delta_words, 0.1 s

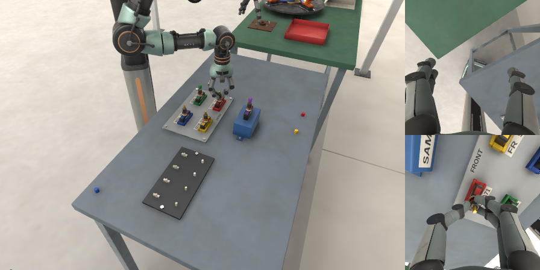R 71 625 870, 1 100 -1, -100 0 -3, 6, tips 0 -12 144, 12 11 146, -12 12 146. L 253 518 1434, 0 100 0, 51 0 -86, 126, tips 0 75 145, 12 -74 147, -12 -74 147. Base. Camera 1512, 0 70 71, 100 0 0

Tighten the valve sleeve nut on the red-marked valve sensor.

R near 1 cw 26 close 6t500505498i500496499m500496498 L right 0 B500500500
